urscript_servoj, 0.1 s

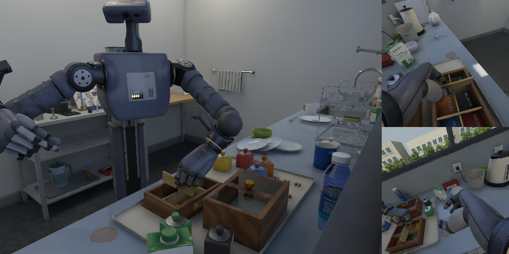R joints -3 61 25 107 98 -61 35, 500 -372 247, 17 80 -57, 98 -20 1, 18, tips 15 24 124, 15 70 125, 6 44 75, -10 40 66, -21 39 60. L joints 58 10 -53 68 84 -76 -17, 536 -66 80, -40 -16 -90, -37 93 1, 0, tips 15 -38 123, 17 -53 125, 7 -45 63, -10 -43 56, -22 -42 51. Torso joints 665. Base. Camera 1123 -412 431, -81 53 -26, 54 84 0
servoj([-0.0483, 1.0694, 0.4289, 1.8717, 1.7044, -1.0699, 0.6127]) # right
rq_move(207) # right
set_thumb([0.015, 0.024, 0.124]) # right
set_index([0.015, 0.070, 0.125]) # right
set_middle([0.006, 0.044, 0.075]) # right
set_ring([-0.010, 0.040, 0.066]) # right
set_little([-0.021, 0.039, 0.060]) # right
servoj([1.0088, 0.1690, -0.9328, 1.1812, 1.4690, -1.3271, -0.3020]) # left
rq_move(255) # left
set_thumb([0.015, -0.038, 0.123]) # left
set_index([0.017, -0.053, 0.125]) # left
set_middle([0.007, -0.045, 0.063]) # left
set_ring([-0.010, -0.043, 0.056]) # left
set_little([-0.022, -0.042, 0.051]) # left
set_torso([0.665])
set_base([0.000, 0.000, 0.0000])

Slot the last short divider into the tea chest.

set_little([-0.021, 0.038, 0.060]) # right
servoj([1.0065, 0.1579, -0.9260, 1.1429, 1.4876, -1.3369, -0.3195]) # left
rq_move(254) # left
set_thumb([0.016, -0.044, 0.121]) # left
set_index([0.018, -0.046, 0.122]) # left
set_ring([-0.010, -0.044, 0.056]) # left
set_little([-0.021, -0.041, 0.051]) # left
set_base([0.000, 0.000, 0.0005])
